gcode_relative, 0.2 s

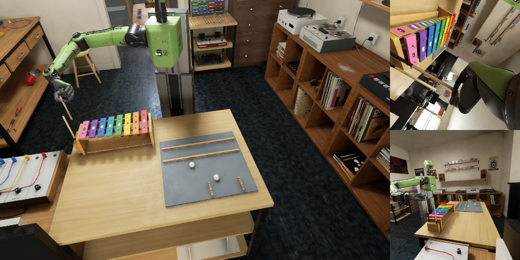R 523 -433 306, 97 20 -14, -20 98 -3, 0, tips 18 38 106, 19 53 108, 7 46 62, -10 43 56. Base. Camera 1390 386 981, -73 -12 -68, -14 99 -3

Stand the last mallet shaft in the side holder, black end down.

G91 G1 X0.6 Y1.2 Z-7.5 A-0.5 B-0.5 C-0.5 S0.2
